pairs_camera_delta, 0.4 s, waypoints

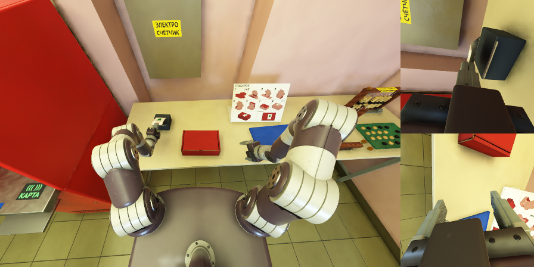R 260 99 771, -23 7 97, -35 -94 -1, 82. L -304 -58 928, 4 -72 69, 0 69 72, 0. Base. Head 0 54. Camera 857, 0 -58 -81

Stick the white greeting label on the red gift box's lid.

R: position x=+0 y=+0 z=+0 | L: position x=+133 y=+51 z=-47 rotation rx=+0.3 ry=-0.7 rz=-0.9 grip=+3 | base forward=+0 left=+0 turn_left=+0.0
